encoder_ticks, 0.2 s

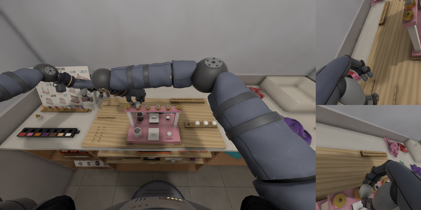R joints 99 -11 -96 79 72 -109 130, 495 109 1067, 0 0 -100, 73 -68 0, 22, tips 10 28 124, 24 65 125, 7 66 125, -10 42 56, -22 42 51. L joints 105 68 -113 88 120 -51 -42, 563 358 1034, 1 0 -100, -64 77 0, 35, tips 16 -22 124, 23 -72 125, 6 -72 125, -10 -40 66, -21 -39 59. Torso joints 746. Base. Head 0 48. Camera 129 1 1456, 67 0 -74, 0 -100 0
3170,1919,953,2951,2866,812,3524,22,10,28,124,24,65,125,7,66,125,-10,42,56,-22,42,51,3243,2819,759,3045,3415,1472,1565,35,16,-22,124,23,-72,125,6,-72,125,-10,-40,66,-21,-39,59,746,0,0,2048,2049,2594

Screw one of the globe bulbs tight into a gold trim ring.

3148,1873,969,2847,2903,739,3626,6,19,44,120,22,59,123,6,57,122,-11,43,56,-21,41,51,3242,2818,760,3043,3417,1472,1564,35,15,-22,124,23,-72,125,6,-71,125,-10,-40,65,-21,-39,59,746,0,0,2048,2049,2594
